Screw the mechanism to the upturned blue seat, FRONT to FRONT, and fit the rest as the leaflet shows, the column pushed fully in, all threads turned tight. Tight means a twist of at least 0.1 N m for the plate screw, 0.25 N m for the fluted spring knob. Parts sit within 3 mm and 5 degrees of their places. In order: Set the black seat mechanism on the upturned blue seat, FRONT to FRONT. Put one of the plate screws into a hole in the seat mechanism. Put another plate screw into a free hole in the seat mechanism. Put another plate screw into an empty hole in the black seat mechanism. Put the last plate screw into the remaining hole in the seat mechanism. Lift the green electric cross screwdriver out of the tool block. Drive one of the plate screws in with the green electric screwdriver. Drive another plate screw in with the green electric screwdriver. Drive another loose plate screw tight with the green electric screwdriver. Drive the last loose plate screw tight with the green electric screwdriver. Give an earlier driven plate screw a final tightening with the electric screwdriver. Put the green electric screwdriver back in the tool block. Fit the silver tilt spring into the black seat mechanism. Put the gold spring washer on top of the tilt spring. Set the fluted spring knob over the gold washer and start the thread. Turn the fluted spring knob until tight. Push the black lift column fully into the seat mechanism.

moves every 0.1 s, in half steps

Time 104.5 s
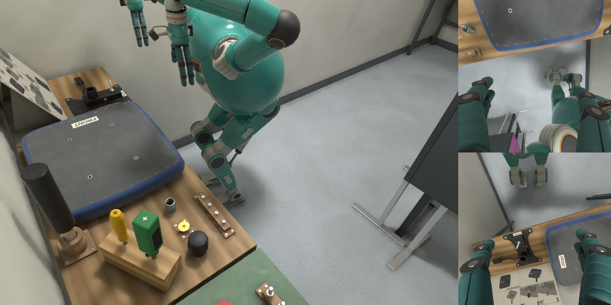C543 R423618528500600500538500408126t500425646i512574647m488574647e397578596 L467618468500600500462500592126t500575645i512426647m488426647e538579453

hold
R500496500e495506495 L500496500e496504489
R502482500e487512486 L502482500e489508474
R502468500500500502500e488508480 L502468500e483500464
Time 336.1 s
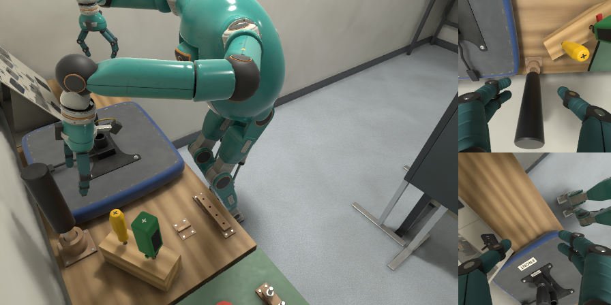C543 R387634521500600500600500504075t500453645i512546647m488546646e377604590 L424628364478597487549500413075t500546646i512455646m488454647e508582393

hold
hold
L471500485t500496500i500505500m500504500
L446500471t500495500m500505500
L440502471t500495500i500505500m500505500
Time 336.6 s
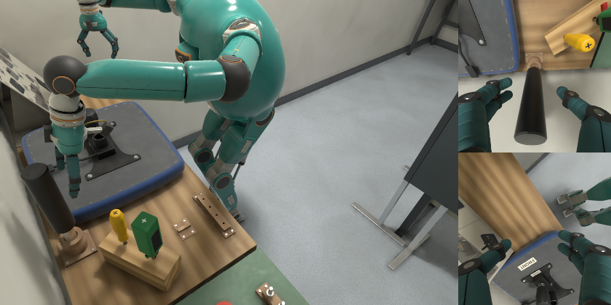C543 R387634521500600500600500504075t500453645i512546647m488546646e377604590 L418628361478597487549500413069t500544646i512458646m488457647e500583393

L450500475498500500500t500495500i500505500m500505500
L462500481t500495500i500505500m500505500
L471500485t500495500i500505500m500505500
L482500489t500495500i500505500m500505500
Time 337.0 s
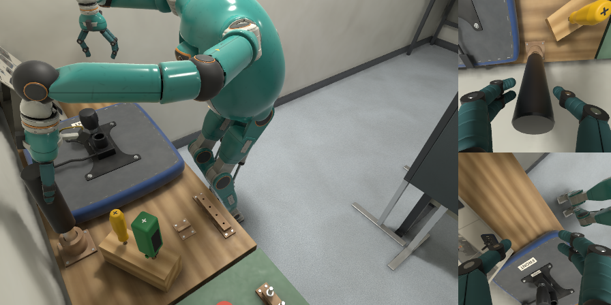C543 R387634521500600500600500504075t500453645i512546647m488546646e377604590 L409628357478597487549499413058t500538646i512463646m488462647e488584396

L489500494t500495500i500505500m500505500
L493500497t500495500i500505500m500505500
Lt500495500i500505500m500505500
Lt500495500i500505500m500505500
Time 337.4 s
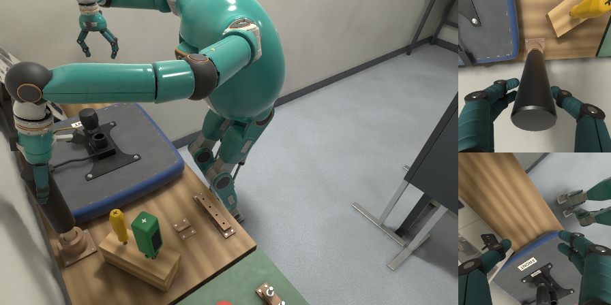C543 R387634521500600500600500504075t500453645i512546647m488546646e377604590 L407628356478597487549499413047t500532646i512468646m488468647e486585397

Lt500499500i500505500m500505500
Li500499500m500505500
Li500499500m500505500
Lt500498500i500501500m500501500
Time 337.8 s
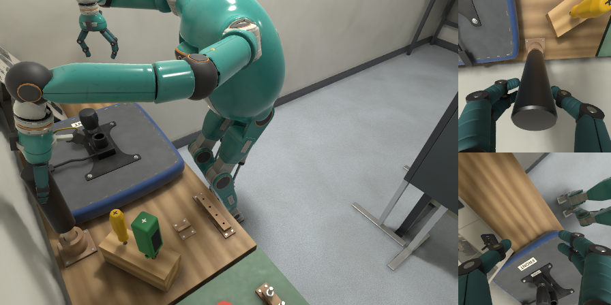C543 R387634521500600500600500504075t500453645i512546647m488546646e377604590 L407628356478597487549499413045t500533646i512468647m488472647e486585397

Lt500485496i500511498m500510497
Lt500472490i500521494m500519493
Lt500465485i500527491m500527490
L500492500
L500480500i500527491
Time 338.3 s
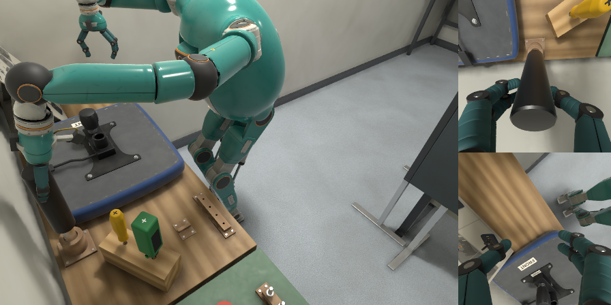C543 R387634521500600500600500504075t500453645i512546647m488546646e377604590 L407628356478597487549499413040t500529645i512470646m488474646e486585397

L500462500
L500444502
L503424504
L500418510498502500500
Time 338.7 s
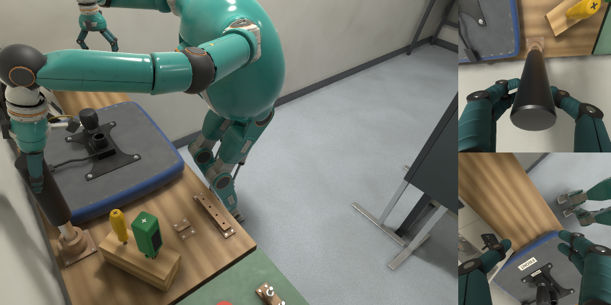C543 R387634521500600500600500504075t500453645i512546647m488546646e377604590 L407618356478597487549499413040t500529645i512470646m488474646e484580399

L499430539498506500500
L501450571500510500500
L501460591500514500500e535478493
L502464597500516500500
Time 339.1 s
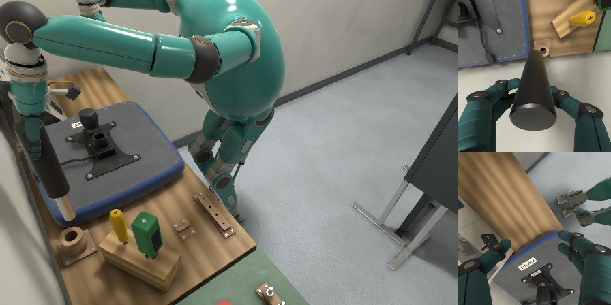C543 R387634521500600500600500504075t500453645i512546647m488546646e377604590 L407607369477597488543499410040t500529645i512470646m488474646e488575399

L501464602500516500500
L499468602502516500500
L499468602502518500500
L499470602502518500500
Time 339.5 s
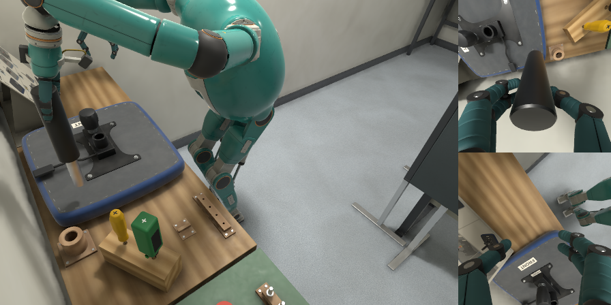C543 R387634521500600500600500504075t500453645i512546647m488546646e377604590 L406601391476597491531499405040t500529645i512470646m488474646e491572399

L499472602500518500500
L499472602500518500500
L498474600502516500500
L498476600502516500500
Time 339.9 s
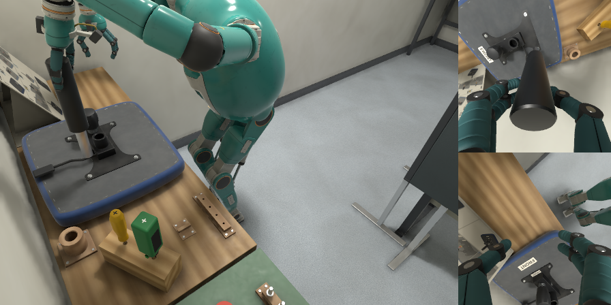C543 R387634521500600500600500504075t500453645i512546647m488546646e377604590 L406596414474596494518499402040t500529645i512470646m488474646e488569401

L499480590500516500500e481480516
L500484577500514500500
L501490559502508500500
L500496545502504500500
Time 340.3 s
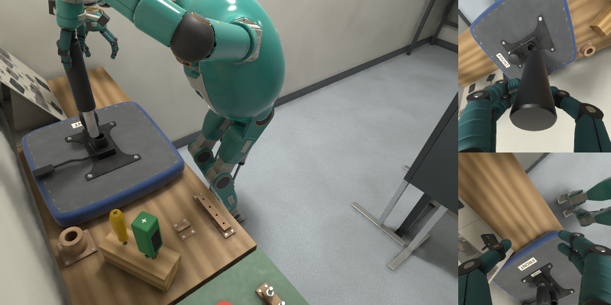C543 R387634521500600500600500504075t500453645i512546647m488546646e377604590 L405593431474597497509499400040t500529645i512470646m488474646e483566403

L500496522500502500500
hold
hold
L500498500502500498500
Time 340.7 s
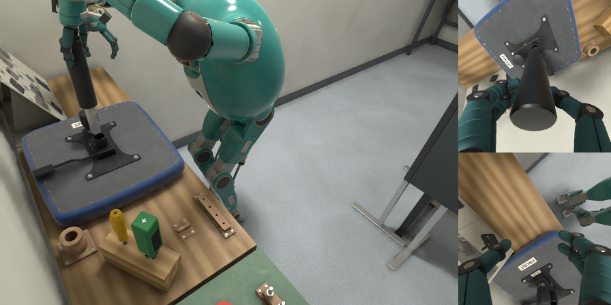C543 R387634521500600500600500504075t500453645i512546647m488546646e377604590 L405594434474596497508499400040t500529645i512470646m488474646e482566404

L498502502
L498504502502500498500
L500502502
L502502502500500498500
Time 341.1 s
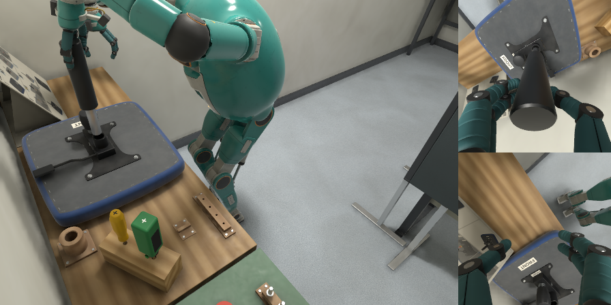C543 R387634521500600500600500504075t500453645i512546647m488546646e377604590 L405595434476597498508500400040t500529645i512470646m488474646e481567404

L502504502
hold
hold
hold
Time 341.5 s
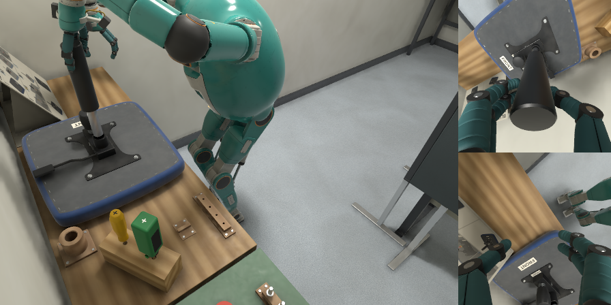C543 R387634521500600500600500504075t500453645i512546647m488546646e377604590 L405597434476597498508500400040t500529645i512470646m488474646e481567404

L502494500
hold
L500498500
L500502500
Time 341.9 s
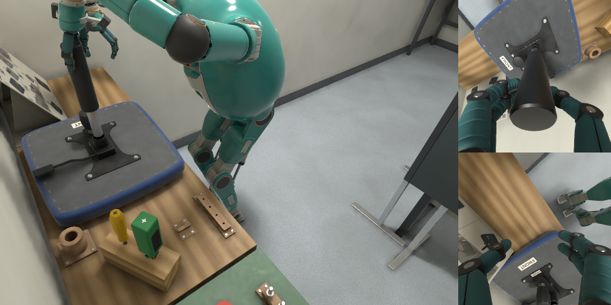C543 R387634521500600500600500504075t500453645i512546647m488546646e377604590 L405597434476597498508500400040t500529645i512470646m488474646e481567404

L502506500
L502508500
L502510500
L502514502
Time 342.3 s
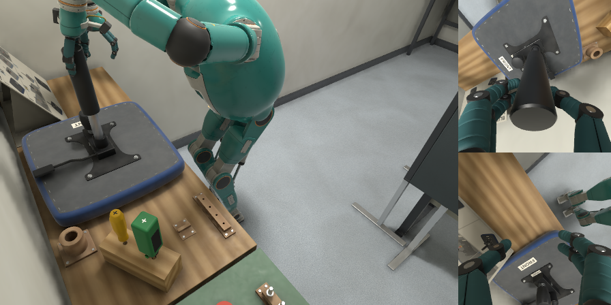C543 R387634521500600500600500504075t500453645i512546647m488546646e377604590 L405600434476597498508500400040t500529645i512470646m488474646e482569403

L500518502
L500520502
L502518502
L502514500
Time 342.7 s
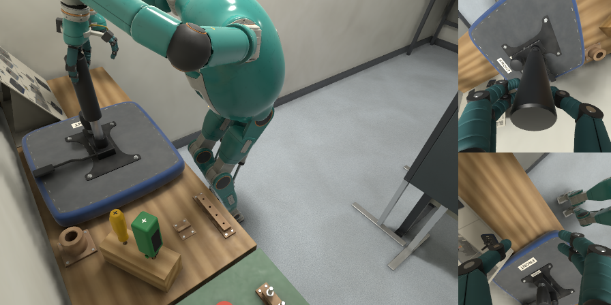C543 R387634521500600500600500504075t500453645i512546647m488546646e377604590 L405606434476597498508500400040t500529645i512470646m488474646e482571402

L502510500
L502510500
L502514502
L500522500
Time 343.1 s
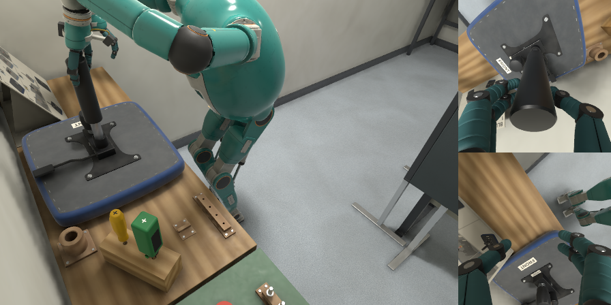C543 R387634521500600500600500504075t500453645i512546647m488546646e377604590 L405607434475597498508500400040t500529645i512470646m488474646e483572401

L500530498
L502536498
L502540500
L504546499
